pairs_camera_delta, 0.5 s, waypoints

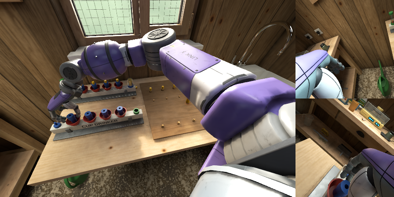R -336 80 458, 0 72 69, -93 26 -26, 40, tips 15 19 125, 24 74 125, 7 74 125, -10 41 65. L -477 171 18, 0 72 70, 69 50 -52, 96, tips 15 12 123, 21 -106 124, 4 -106 125, -13 -107 122. Base. Head -44 44. Camera 476, 0 -72 -70

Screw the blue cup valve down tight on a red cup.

R: position x=-21 y=+12 z=-22 rotation rx=+0.3 ry=+0.3 rz=-0.1 thumb thumb_x=+0 thumb_y=+0 thumb_z=+0 index index_x=+0 index_y=+1 index_z=+0 middle middle_x=+0 middle_y=+0 middle_z=-1 ring ring_x=+0 ring_y=+0 ring_z=+0 | L: position x=+0 y=+0 z=+0 rotation rx=-0.1 ry=-0.1 rz=+0.1 | base forward=+0 left=-1 turn_left=+0.1
